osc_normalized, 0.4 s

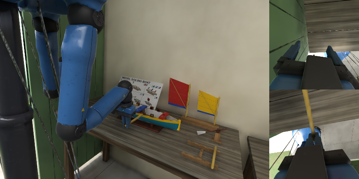R 350 -146 114, 17 4 -98, 25 -97 0, 11. L 304 501 173, 22 7 -97, 1 -100 -7, 94. Base. Camera -177 -715 529, 68 68 -26, 72 -69 7

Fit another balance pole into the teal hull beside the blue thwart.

[0.041, 0.007, 0.000, 0.000, 0.000, 0.000, 1.00, 0.000, 0.000, 0.000, 0.000, 0.000, 0.000, -1.00, 0.000, 0.000, 0.000]
